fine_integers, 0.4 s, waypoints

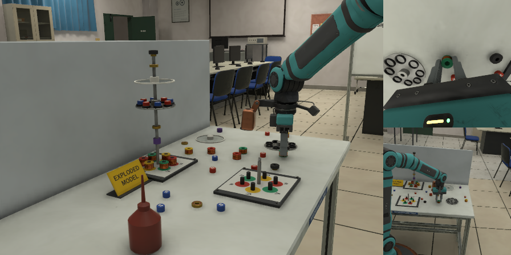R 486 -352 24, 0 0 -100, -29 96 0, 26. Camera 152 695 358, 53 -82 -23, -84 -54 -2
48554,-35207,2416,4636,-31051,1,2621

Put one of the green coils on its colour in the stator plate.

49467,-19438,5933,9669,-29892,-32,1831
